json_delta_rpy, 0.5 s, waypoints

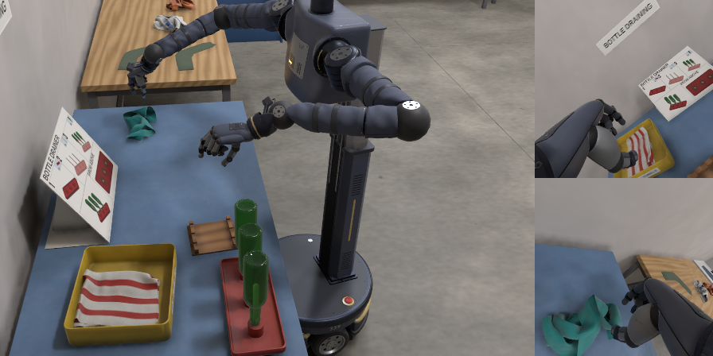R 573 -528 152, 0 1 -100, 51 -86 0, 24, tips 15 20 125, 15 75 126, 6 44 74, -10 40 66, -21 39 60. L 489 320 363, 41 -11 -91, -87 24 -42, 32, tips 15 -14 124, 15 -79 126, 6 -43 74, -10 -41 66, -22 -39 59. Base. Camera 781 1496 1163, -29 -76 -58, -94 34 2

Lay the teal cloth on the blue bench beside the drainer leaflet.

{"right": {"position": {"x": -3.9, "y": -4.8, "z": -9.0}, "rotation": {"roll": -0.4, "pitch": -0.2, "yaw": -34.9}, "grip": 0.26, "thumb": {"thumb_x": 0.1, "thumb_y": -0.3, "thumb_z": 0.0}, "index": {"index_x": 0.5, "index_y": 0.0, "index_z": 0.4}, "middle": {"middle_x": 0.1, "middle_y": -0.1, "middle_z": -0.2}, "ring": {"ring_x": 0.0, "ring_y": 0.0, "ring_z": 0.1}, "little": {"little_x": 0.2, "little_y": 0.0, "little_z": 0.1}}, "left": {"position": {"x": 0.2, "y": -0.1, "z": -0.1}, "thumb": {"thumb_x": 0.1, "thumb_y": 0.0, "thumb_z": 0.0}, "index": {"index_x": 0.0, "index_y": -0.1, "index_z": 0.0}, "middle": {"middle_x": 0.0, "middle_y": -0.5, "middle_z": 0.0}, "ring": {"ring_x": 0.0, "ring_y": 0.0, "ring_z": 0.1}, "little": {"little_x": 0.5, "little_y": -0.1, "little_z": -0.5}}}
